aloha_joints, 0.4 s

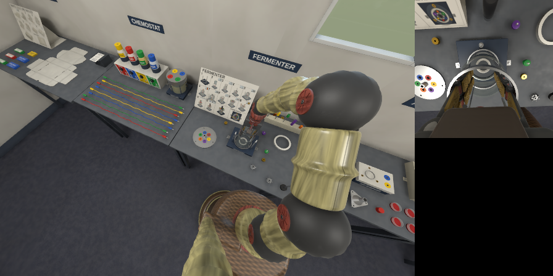R joints -17 15 31 101 0 33 20, 515 150 915, -1 -1 -100, -4 -100 1, 55. Torso joints 251. Base. Camera 34 218 1721, 40 17 -90, 40 -92 0
[-0.299, 0.268, 0.543, 1.765, -0.004, 0.573, 0.347, 0.41, 0.251, 0.000, 0.000, 0.000]

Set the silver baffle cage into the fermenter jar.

[-0.298, 0.356, 0.596, 1.731, -0.005, 0.464, 0.346, 0.45, 0.251, 0.000, 0.000, 0.000]
